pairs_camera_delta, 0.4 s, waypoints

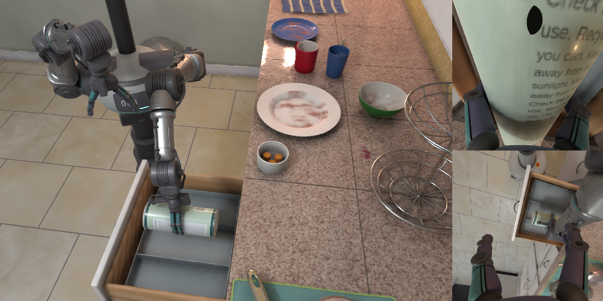R -256 -93 811, 2 69 73, 98 -15 12, 83, tips 0 -50 96, 8 49 97, -8 49 97. L -118 190 971, 15 78 60, 15 -62 77, 63, tips 0 37 96, 8 -37 97, -8 -38 97. Camera 970, -2 -69 -73

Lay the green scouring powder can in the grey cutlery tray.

R: position x=+0 y=+0 z=+0 | L: position x=+1 y=+32 z=+34 rotation rx=+0.0 ry=-0.1 rz=+0.0 grip=-15 thumb thumb_x=+0 thumb_y=-36 thumb_z=-8 index index_x=+0 index_y=+31 index_z=-5 middle middle_x=+0 middle_y=+32 middle_z=-5
